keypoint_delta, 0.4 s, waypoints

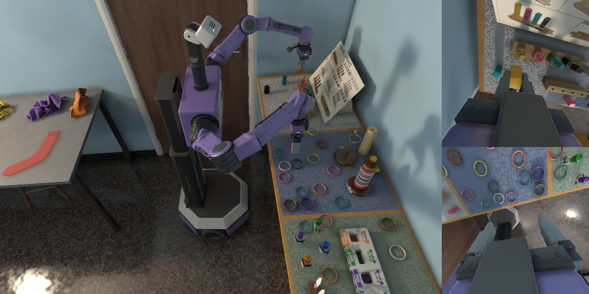R 221 950 804, 0 100 0, -5 0 -100, 94. L 389 1091 1512, -1 100 0, 7 0 -100, 25. Base. Camera 1263, -7 77 64, 100 9 0

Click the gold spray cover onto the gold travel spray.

R500500500 L525509490501499524506499475 B500500500
